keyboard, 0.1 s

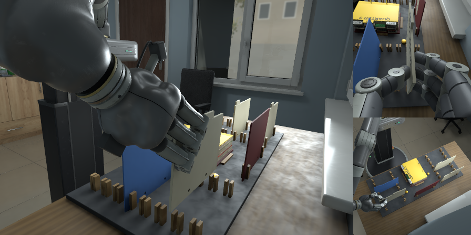R 11 152 366, 48 64 60, 80 -4 -60, 0, tips 0 -13 175, 30 10 178, 0 9 177, -30 9 177. Base. Camera 342, 1 27 96, 100 -4 0

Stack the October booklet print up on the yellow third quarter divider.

> r11 w8 i2 e2
